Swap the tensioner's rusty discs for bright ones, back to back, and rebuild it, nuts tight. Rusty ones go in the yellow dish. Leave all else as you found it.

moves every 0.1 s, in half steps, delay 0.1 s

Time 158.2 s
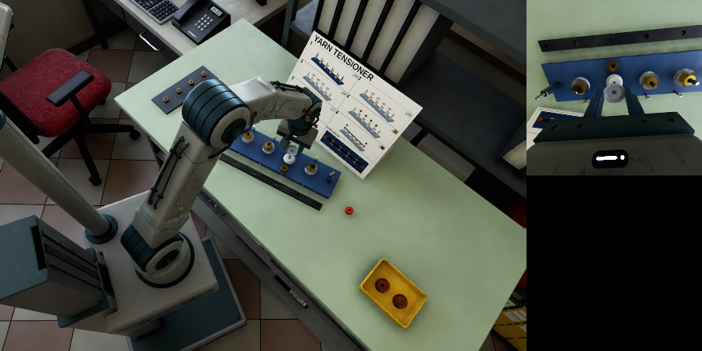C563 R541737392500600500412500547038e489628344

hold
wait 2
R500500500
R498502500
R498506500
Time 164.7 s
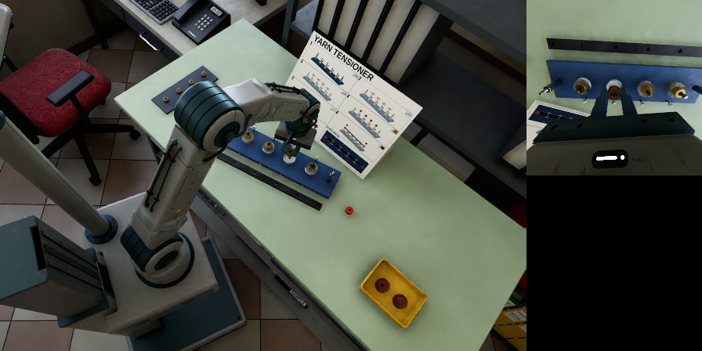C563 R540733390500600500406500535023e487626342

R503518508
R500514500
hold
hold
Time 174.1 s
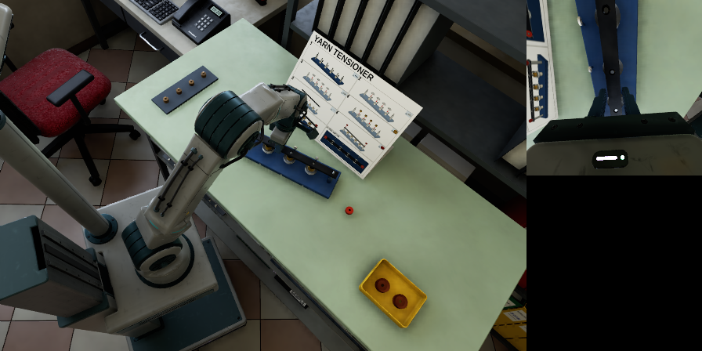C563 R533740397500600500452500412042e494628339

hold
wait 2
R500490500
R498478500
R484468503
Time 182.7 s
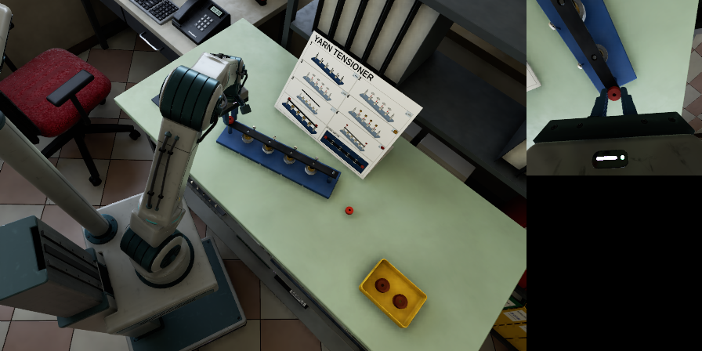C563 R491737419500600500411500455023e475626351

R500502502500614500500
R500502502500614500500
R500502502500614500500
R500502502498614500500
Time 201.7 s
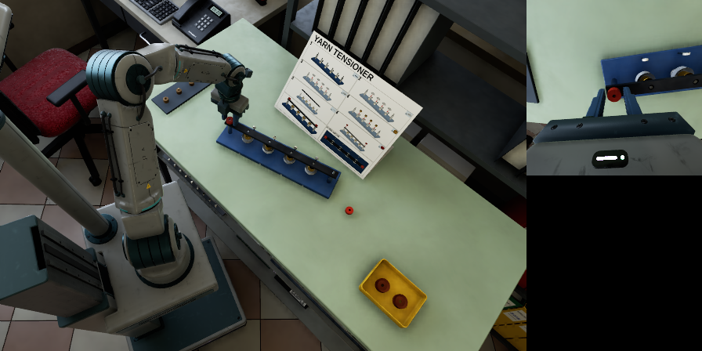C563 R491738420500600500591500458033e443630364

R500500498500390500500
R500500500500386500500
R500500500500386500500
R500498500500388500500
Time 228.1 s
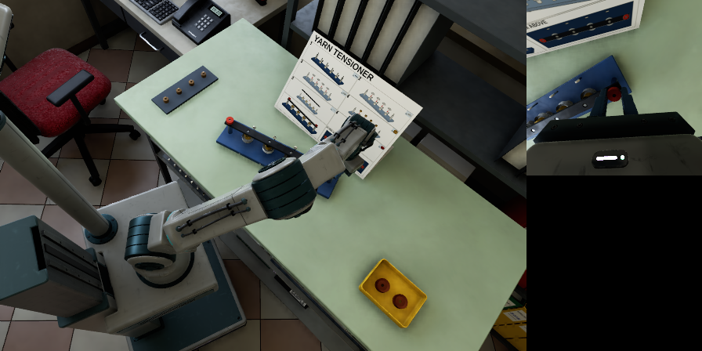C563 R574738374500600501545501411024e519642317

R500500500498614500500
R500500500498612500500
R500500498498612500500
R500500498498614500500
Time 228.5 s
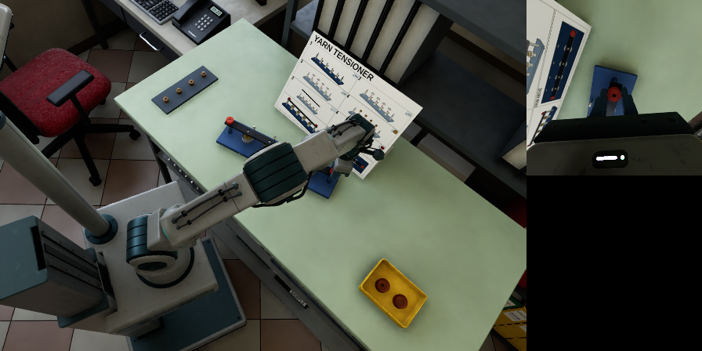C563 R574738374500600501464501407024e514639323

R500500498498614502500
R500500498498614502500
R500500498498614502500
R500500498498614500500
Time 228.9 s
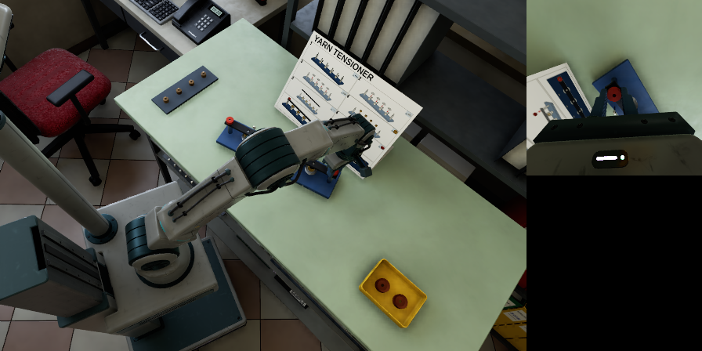C563 R574738374500600500406500465024e511637330

R500500498498614500500
R500500498500612502500
R500500498500612502500
R500500498500614500500
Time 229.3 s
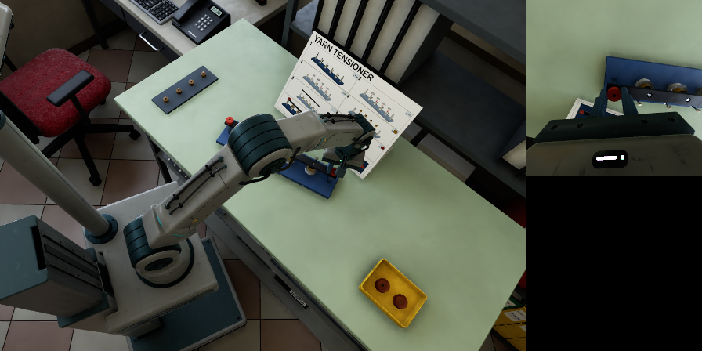C563 R574738374500600501411500546024e508637336

R500500498498614500500
R500500498498614502500
R500500498500614500500
R500500498500614500500
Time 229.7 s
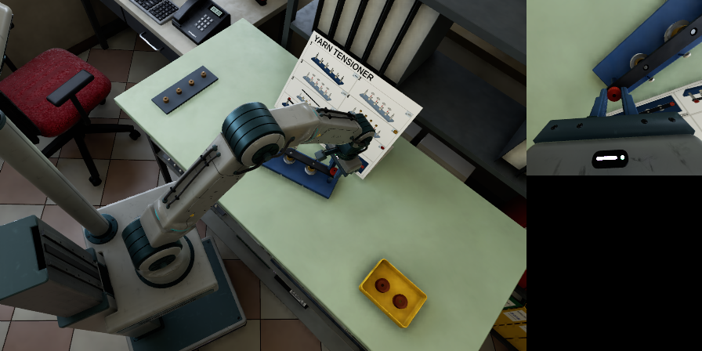C563 R574738374500600500475500597024e504637342

R500500498500612500500
R500500498500612500500
R500500498500614500500
R500500498500614500500
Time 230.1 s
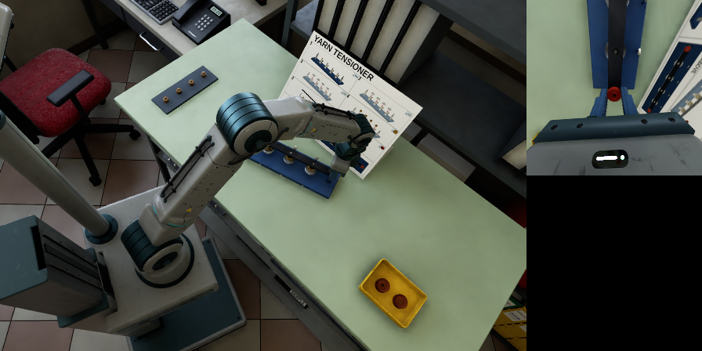C563 R574738374500600500555500584024e501638348

R500500498500614500500
R500500498500614500500
R500500498500614500500
R500500498498614500500
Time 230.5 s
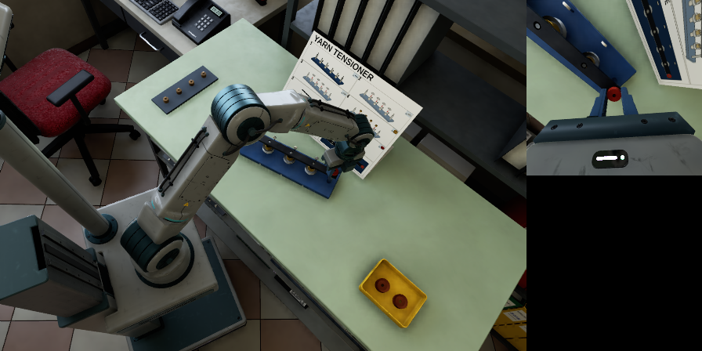C563 R574738374500600501599500514024e498639354

R500500498498612502500
R500500498500612500500
R502500498500614500500
R502500498500614500500
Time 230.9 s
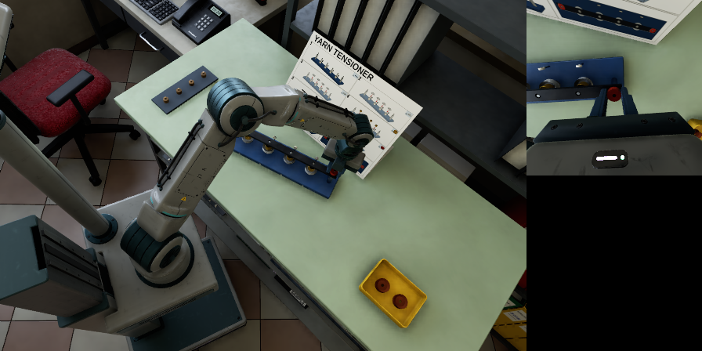C563 R574738374500600501577500436024e495642361

R502500498500606500500
R502500498498566500500
R502500498498524500510
R502500498500504500509
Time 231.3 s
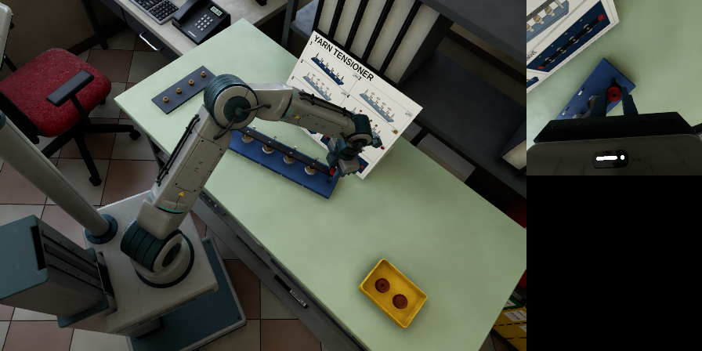C563 R574738374500600500527500404024e494645365

hold
hold
R498500502498492500500
R498500500500454500500
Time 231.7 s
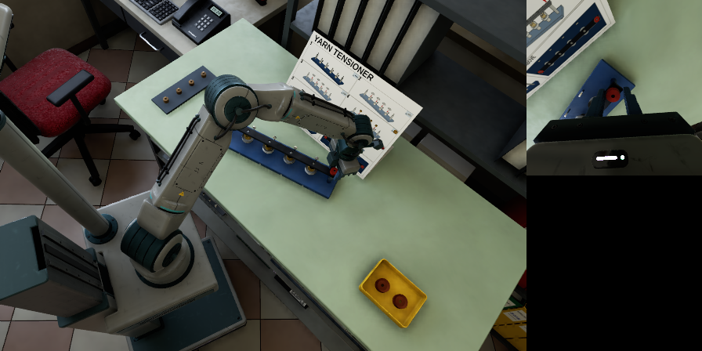C563 R574738374500600500527500404033e494645365

R500500500500412500500
R500500498500390500500
R500500500500386500500
R500500500500386500500
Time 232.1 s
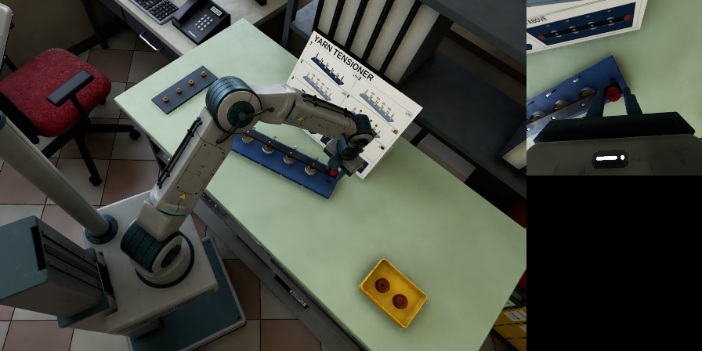C563 R574738374500600500579500438033e496642359

R500498500500386500500
R500500500500386500500
R500500500500386500500
R500500500500388500500
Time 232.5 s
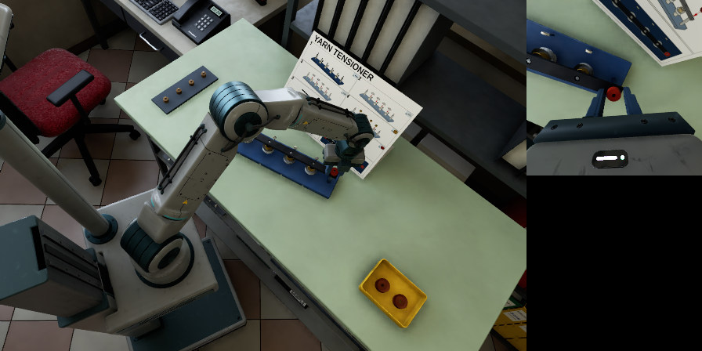C563 R574738374500600500598500518033e499639352

R500500500502388502500
R498500500500386502500
R500500498500386500500
R500500500500386500500
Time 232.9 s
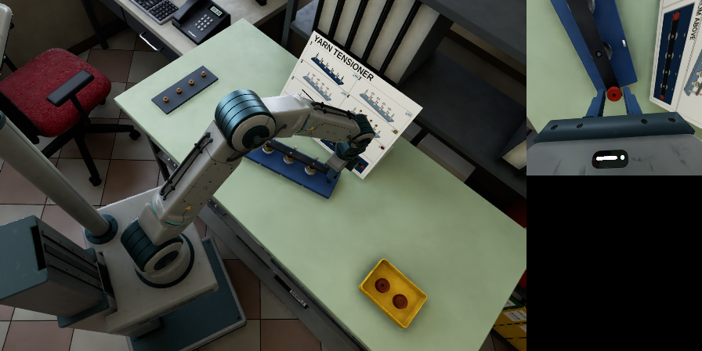C563 R574738374500600500553500585033e502637346

R500500500500388500500
R500498500502388500500
R500498500502386500500
R500500500500386500500e512500479
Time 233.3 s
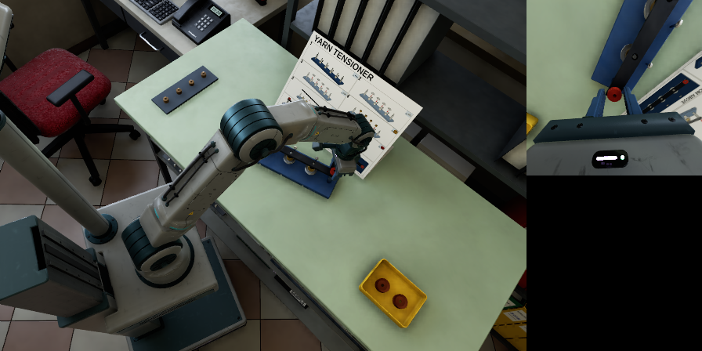C563 R574738374500600500472500596033e506637339

R500502500500386500500
R498500500500386500500
R500500498500388500500
R500500500500388500500
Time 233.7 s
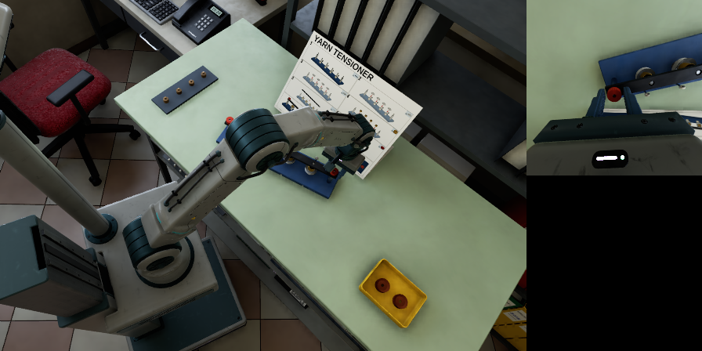C563 R574738374500600500410500543033e509637334

R500500502500386500500
R500498500500386500500
R500500498500386500500
R500500500502388500500
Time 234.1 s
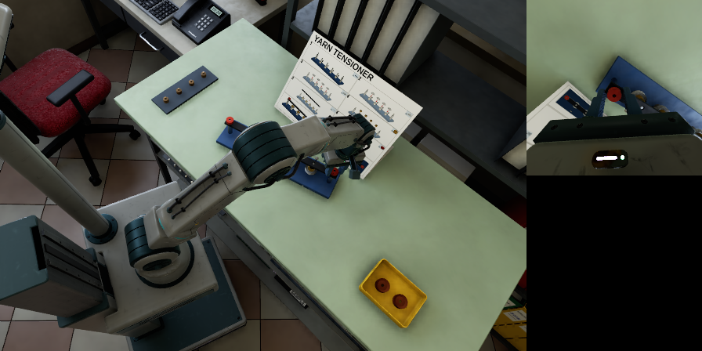C563 R574738374500600500407500462033e512638328

R500500500502388500500
R500500500500386500500
R500500500500386500500
R500500500502386500500
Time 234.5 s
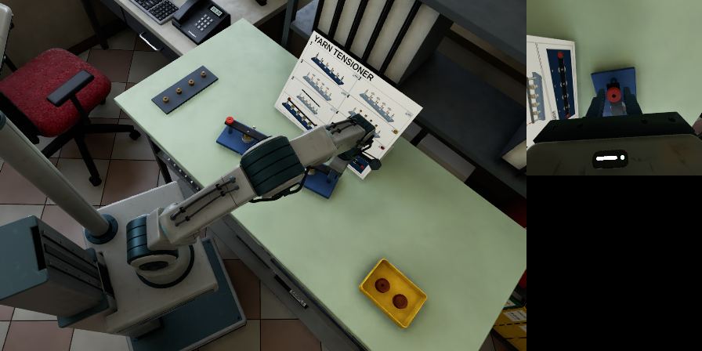C563 R574738374500600500466500406033e516640322

R500500500502388500500
R500500500500388498500
R500500500500394500500
R498500500500432500500
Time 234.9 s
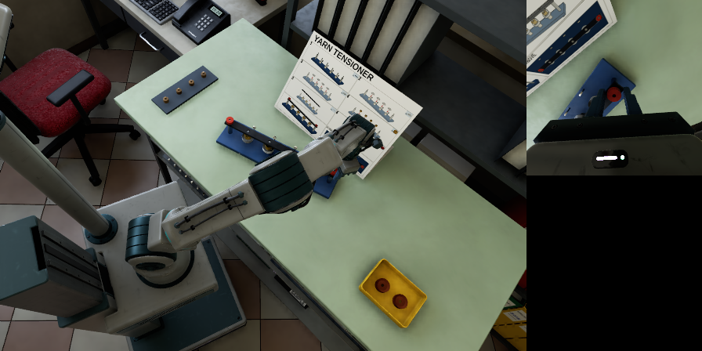C563 R574738374500600500547500412033e520643316

hold
hold
R500500500502500500486
hold
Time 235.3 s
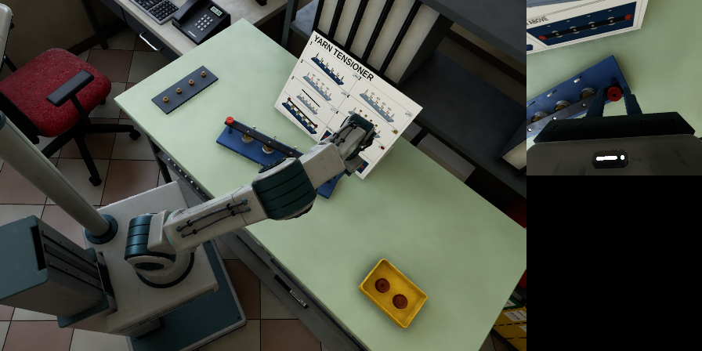C563 R574738374500600500563500423031e520643315

hold
hold
R500500500500500500495
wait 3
R500500500500548502500
R500500500500594502500
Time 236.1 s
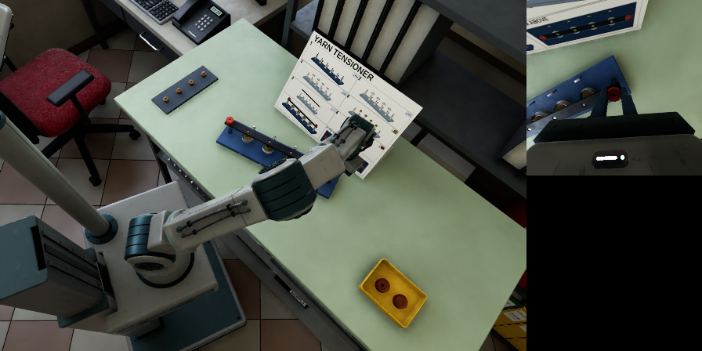C563 R574738374500600501561500421023e520643316

R500500500498612500500
R500500500498612500500
R500500500498614500500
R500500498498614502500
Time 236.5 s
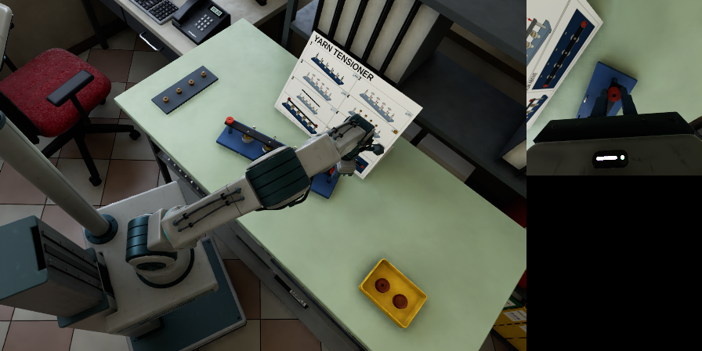C563 R574738374500600500484501401023e516640322

R500500498498614502500
R500500498498614500500
R500500498498614500500
R500500498498612500500
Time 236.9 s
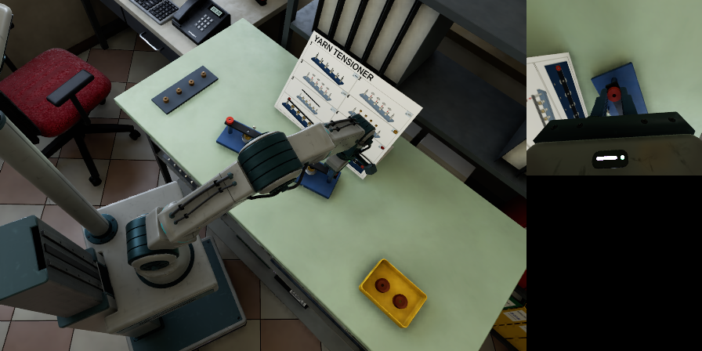C563 R574738374500600501415500447023e512638328

R500500498498612502500
R500500498498614502500
R500500498498614500500
R500500498500614500500
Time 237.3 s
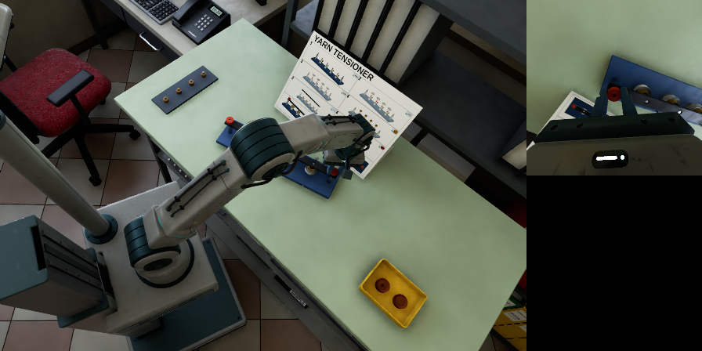C563 R574738374500600500404500527023e509637334

R500500498500614500500
R500500498500614502500
R500500498500612502500
R500500498498612502500
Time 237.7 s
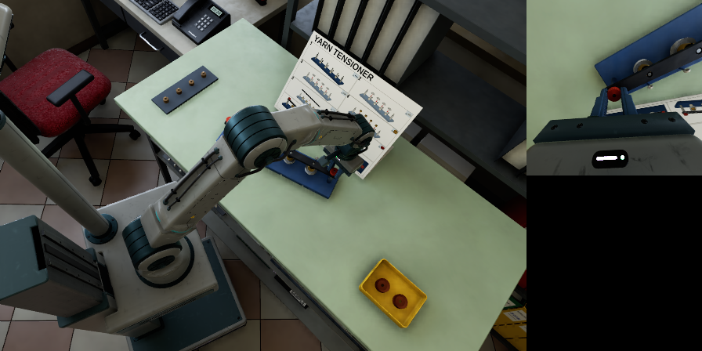C563 R574738374500600501456500590023e505637340

R500500498498614500500
R500500498500614500500
R500500498500614500500
R500500498500614500500
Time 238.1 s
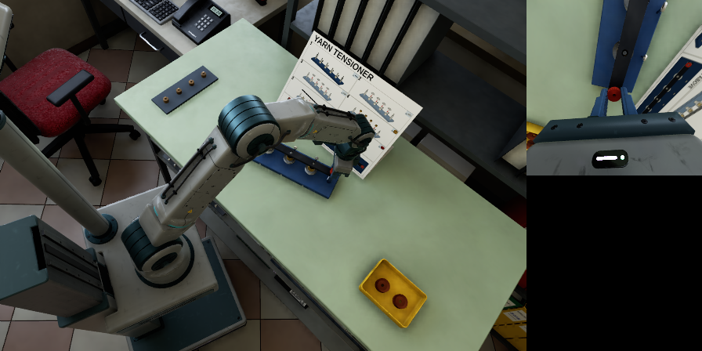C563 R574738374500600500537500593023e502637346

R500500498498614500500
R500500498498612500500
R500500498500612500500
R500500498500614500500
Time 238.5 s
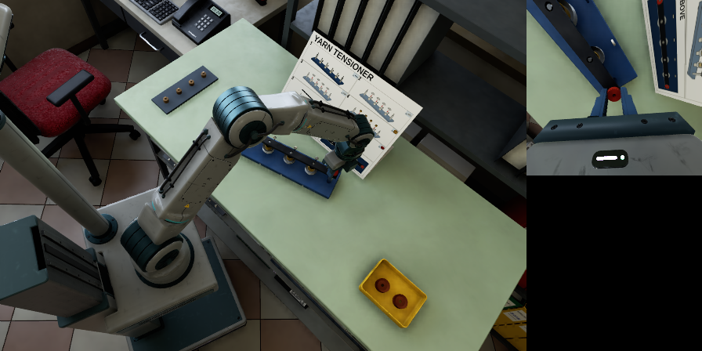C563 R574738374500600501594500535023e499639352

R500500498500614500500
R500500498498614500500
R502500498498614502500
R502500498500612500500
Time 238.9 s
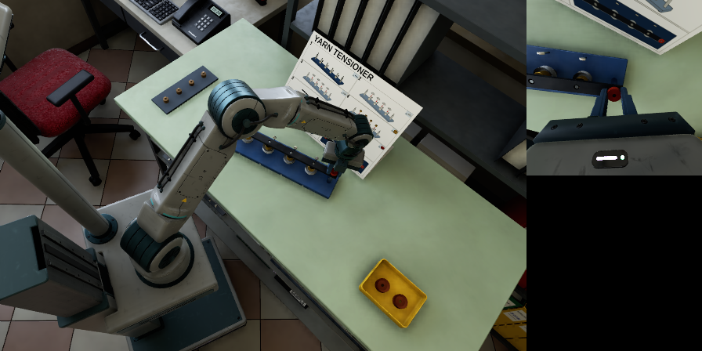C563 R574738374500600500589500454023e496642359

R502500498500612500500
R502500498500606500500
R502500498498568500500
R502500498498526500510
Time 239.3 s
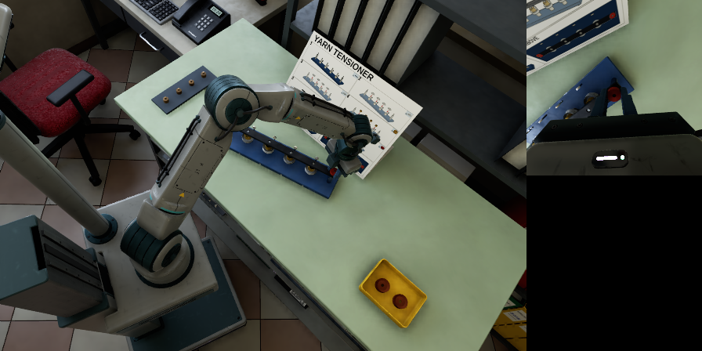C563 R574739374500600501531501405023e494645365

hold
hold
R500500500500498500500
R498500502500490500500
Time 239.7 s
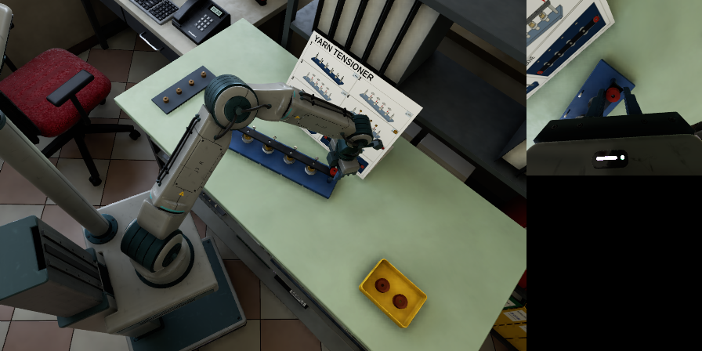C563 R574738374500600500526500403033e494645365

R498500500500452500500
R500502500500412500500
R500500498500392500500
R500498500500386500500
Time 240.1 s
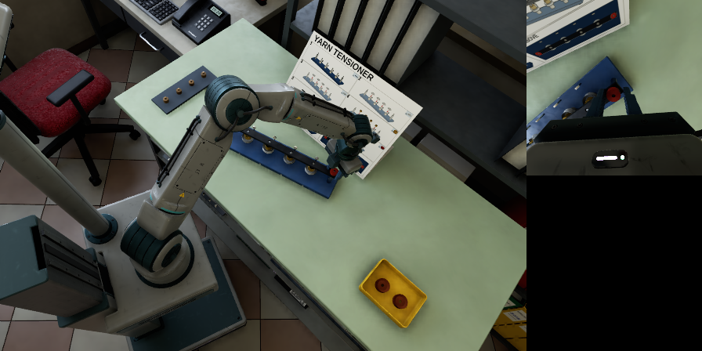C563 R574739374500600500564500423033e496642361

R500500500500386500500
R500500500500386500500
R500500500500386500500e512490475
R500498500500386500500
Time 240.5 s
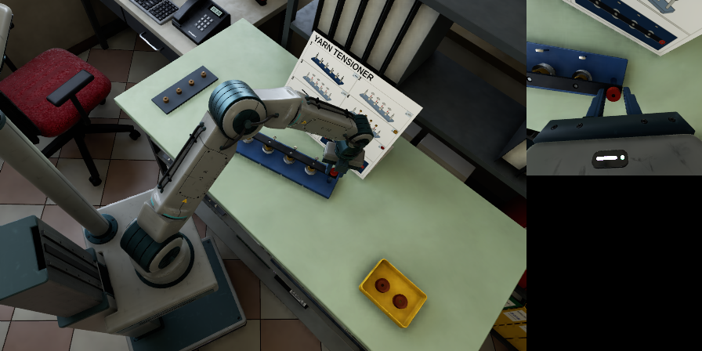C563 R574739374500600500600500497033e498640354

R500500500500388500500
R500500498500388502500
R500500500500386502500
R500500500500386500500
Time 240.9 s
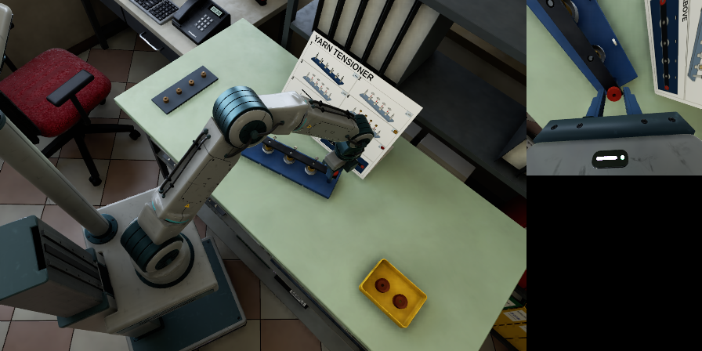C563 R574738374500600500569500572033e502638348

R498500500500386500500
R498500500500388500500
R500500500502388500500
R500500500502386500500
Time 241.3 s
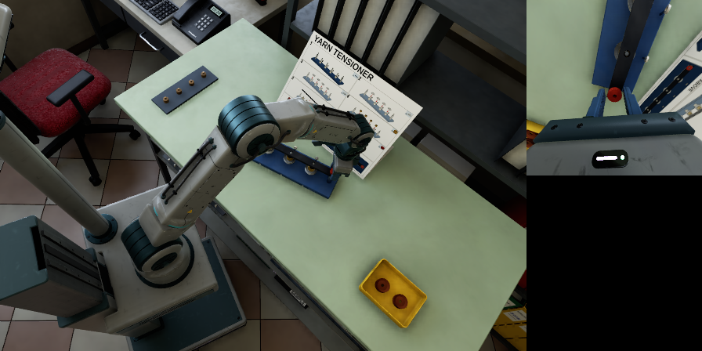C563 R574739374500600500493500600033e505637341

R500500500500386500500
R500500500500386500500
R500500500500388500500
R500500498500388500500
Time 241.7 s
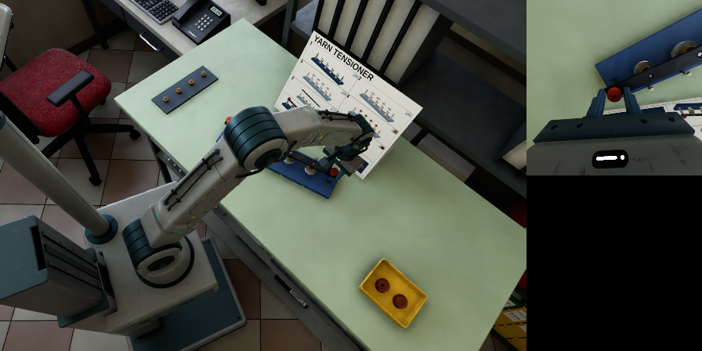C563 R574739374500600500421500561033e508637335

R500500500500386500500
R500500500500386500500
R500500500500386500500
R500500500500388500500
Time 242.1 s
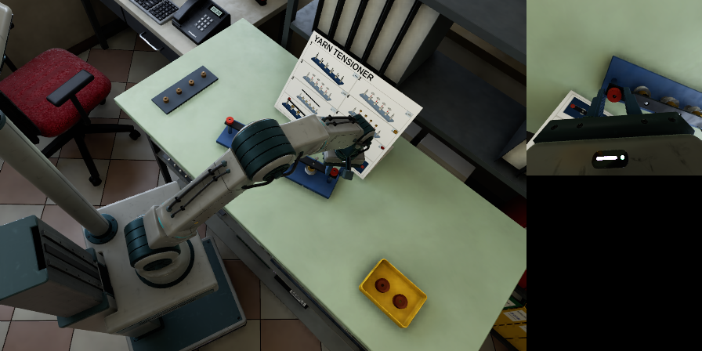C563 R574739374500600500402500482033e512638329

R500500500500388500500
R500500500502386500500
R500500500502386500500
R500500500500386500500
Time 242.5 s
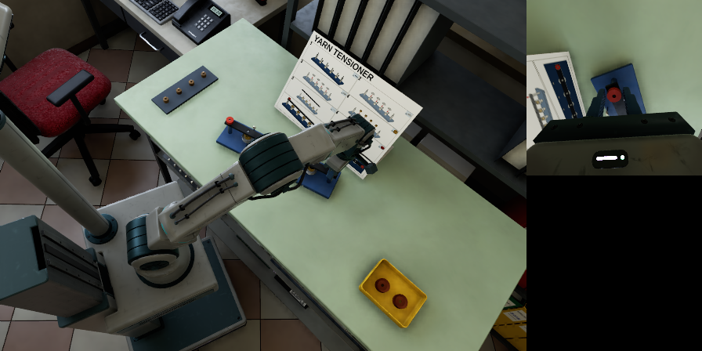C563 R574738374500600500447500415033e515640323

R498500500500386500500
R500500500502388500500
R500500500502388500500
R500500500500394500500
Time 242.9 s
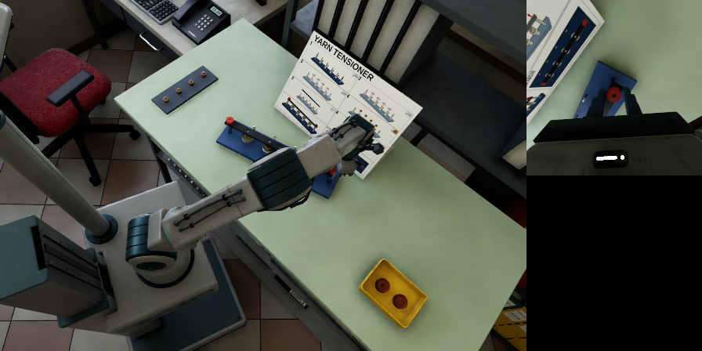C563 R574739374500600500528500404033e519643317

R500500500500432500500
R500500500
hold
R500500500500500500480
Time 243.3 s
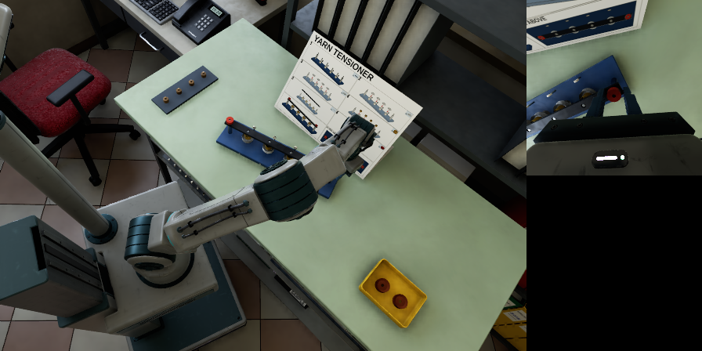C563 R574739374500600500564500423033e521644315

R500500500
hold
hold
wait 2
R500500500500548500500
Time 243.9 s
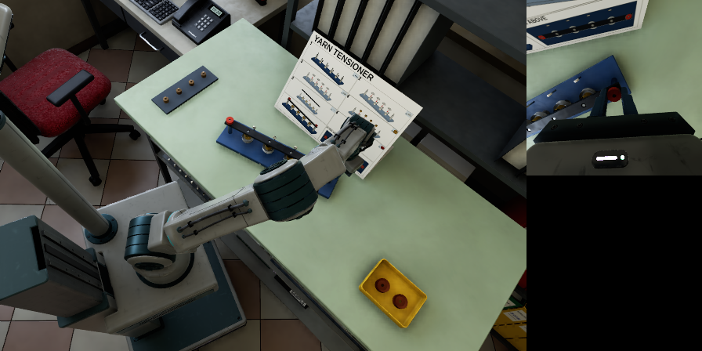C563 R574739374500600500564500423024e521644315

R500500500500594500500
R500500500500612500500
R500500500500612500500
R500500500500614500500
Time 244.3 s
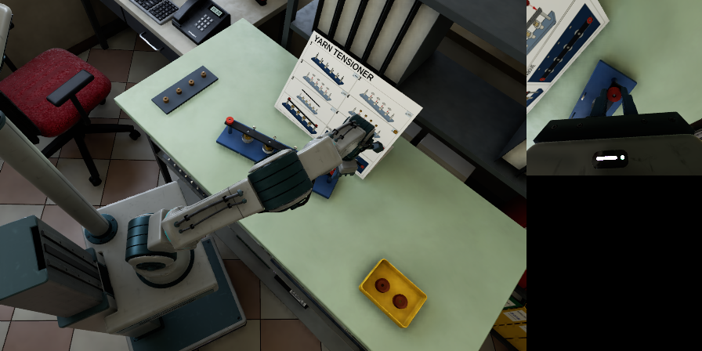C563 R574739374500600500494500400024e517641320

R500500500498614500500
R500500498498614500500
R500500498498614500500
R500500498498614502500
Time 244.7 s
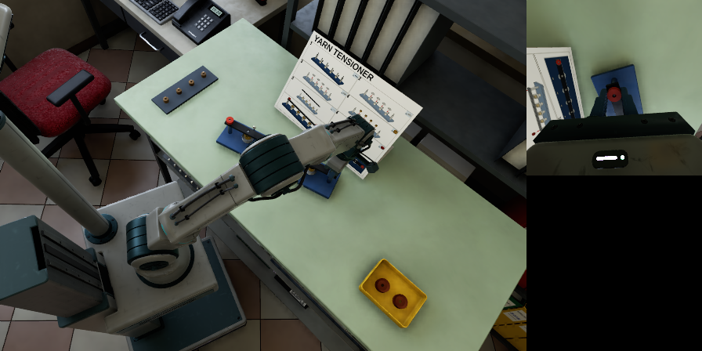C563 R574739374500600501422501438024e513638326

R500500498498614502500
R500500498498612502500
R500500498498612502500
R500500498500614502500
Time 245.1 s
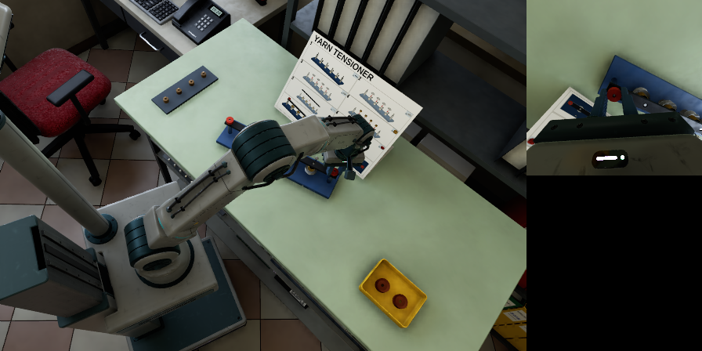C563 R574739374500600500401500516024e510637332

R500500498500614502500
R500500498500614502500
R500500498500614502500
R500500498500614502500
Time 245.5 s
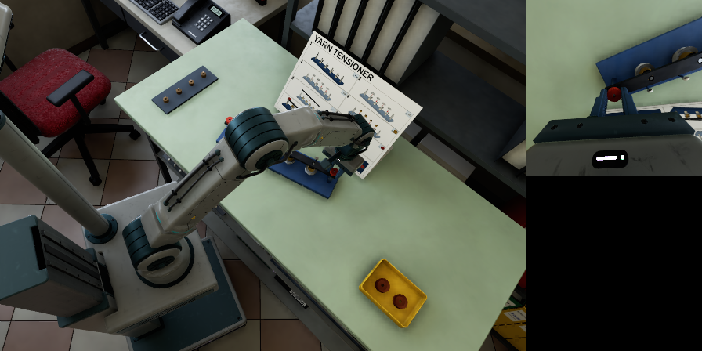C563 R574739374501600500446500584024e506637338

R500500498500614502500
R500500498500612502500
R500500498500612500500
R500500498500614500500
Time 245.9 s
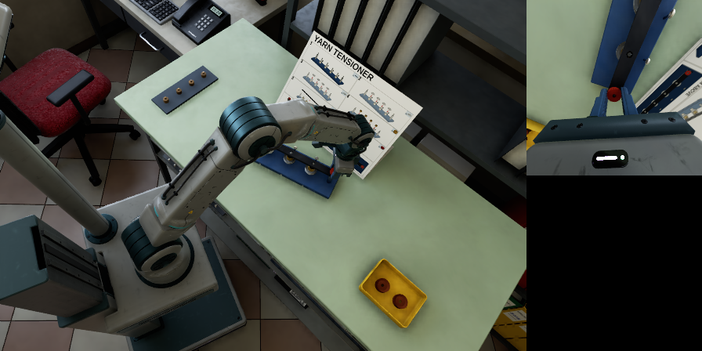C563 R574739374500600500526500596024e503637345

R500500498500614500500
R500500498500614500500
R500500498500610500500
R500500498500590500500
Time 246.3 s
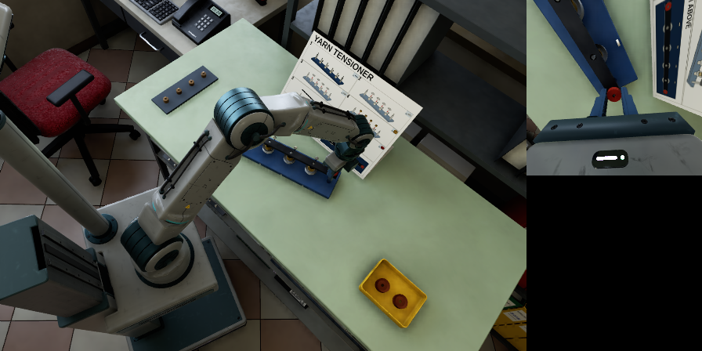C563 R574739374500600501589500545024e500639351

R500500498500568500500
R500500498500558500500
R500500498500558500500
R500500498500558500500
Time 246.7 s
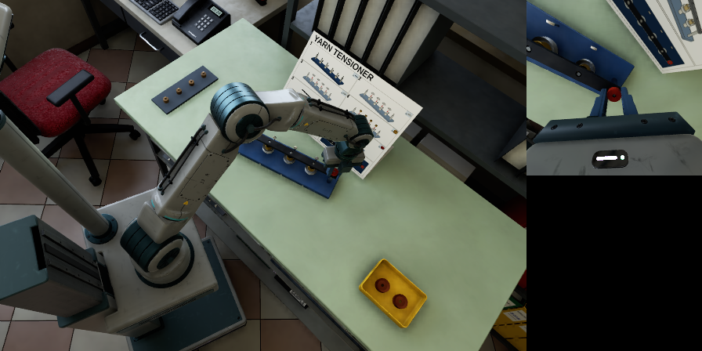C563 R574739374500600501600500500024e498640354

R500500498500554500500
R500500498500542500500
R502500498500530500500
R502500500500522500500
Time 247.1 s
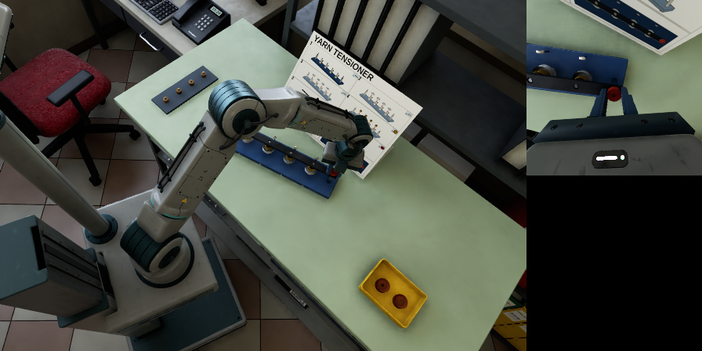C563 R574739374500600501595500470024e497641357

R502500500500520500500
R502500500500520500500
R502500500500520500500
R502500500498520500500
